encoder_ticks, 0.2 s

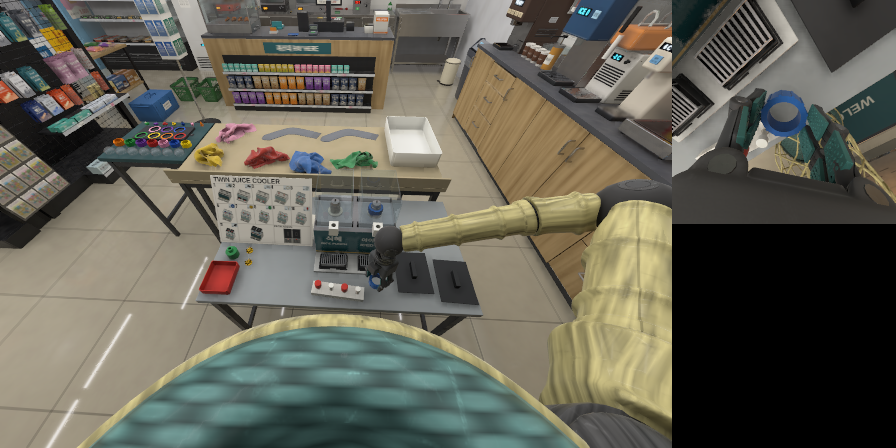R joints 88 47 61 131 -112 -68 144, 495 -140 96, 0 0 -100, -83 -57 0, 55. Torso joints 720. Base. Head 1 50. Camera 127 1 844, 64 2 -77, 3 -100 0
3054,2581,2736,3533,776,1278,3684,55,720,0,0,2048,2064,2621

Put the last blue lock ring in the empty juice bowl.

3100,2572,2767,3534,849,1253,3605,46,723,0,0,2048,2064,2621
